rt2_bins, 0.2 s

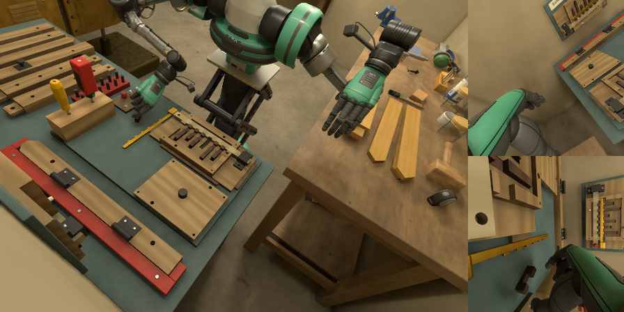R 456 -149 867, 32 -57 -76, 87 50 -1, 38, tips 15 10 124, 15 83 125, 6 43 74, -10 40 66, -22 39 60. L 314 441 1141, 0 0 -100, -100 1 0, 96, tips 15 12 123, 21 -106 124, 4 -106 125, -13 -107 122, -28 -104 102. Base. Camera 907 410 1515, -61 -20 -77, -54 82 21

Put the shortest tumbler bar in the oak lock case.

0 128 128 128 129 129 135 182 128 135 128 128 121 128 128 128 128 128 128 128 128 128 128 128 128 128 128 128 128 0 128 128 128 128 128 128 128 128 128 128 128 128 128 128 128 128 128 128
